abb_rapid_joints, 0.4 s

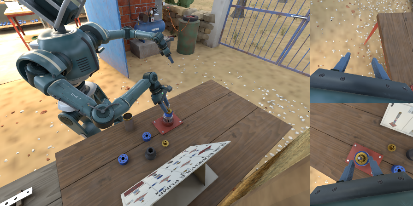R joints 66 18 -74 88 -140 89 73, 562 -53 138, 46 -7 -88, -14 -99 0, 43. L joints 57 70 -57 100 -124 74 53, 533 441 196, 47 20 -86, 40 -91 1, 64. Torso joints 439. Base. Camera 603 -638 725, -14 71 -69, 98 18 -1
T_ROB_R: MoveAbsJ [65.9,17.7,-74.4,88.1,-140.0,88.5,72.8], vmax, fine, tool0;
T_ROB_R: g_MoveTo 42.8;
T_ROB_L: MoveAbsJ [57.3,69.9,-56.6,99.7,-123.6,74.4,52.7], vmax, fine, tool0;
T_ROB_L: g_MoveTo 64.0;
Set_torso [439.4];
Set_base [0.0,0.0,0.0];

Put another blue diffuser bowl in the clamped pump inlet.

T_ROB_R: MoveAbsJ [62.5,28.7,-74.3,105.6,-138.0,90.7,72.8], vmax, fine, tool0;
T_ROB_R: g_MoveTo 75.3;
T_ROB_L: MoveAbsJ [57.3,69.9,-56.7,99.7,-123.7,74.4,52.7], vmax, fine, tool0;
Set_base [0.0,0.1,0.0];
